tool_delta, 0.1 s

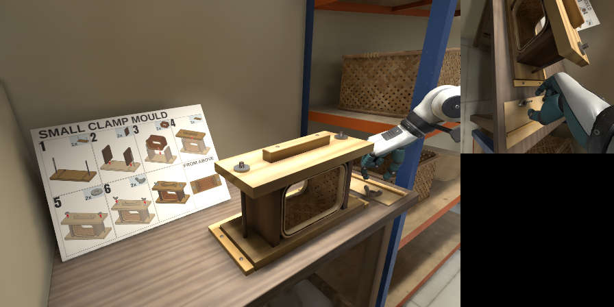R 376 309 581, 3 98 21, -99 0 14, 21, tips 15 21 124, 16 72 125, 6 44 75, -10 40 66, -22 39 60. Base. Camera 379, -2 36 93, 100 6 0

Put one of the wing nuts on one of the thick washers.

R503500511500500499499t500500500i500500500m500500500r500500500l500500500 B500500500
